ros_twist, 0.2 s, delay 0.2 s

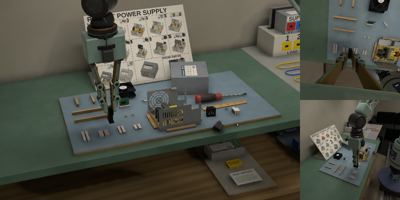R 675 348 118, 0 -1 -100, -46 -89 1, 15. Base. Camera -385 1157 816, 65 -61 -46, -69 -72 -3

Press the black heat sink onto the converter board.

twist: {linear: {x: -0.092, y: -0.232, z: 0.044}, angular: {x: 0.00, y: 0.00, z: 0.00}}
gripper: {position: 0.009}
cmd_vel: {linear: {x: 0.000, y: 0.000}, angular: {z: 0.00}}
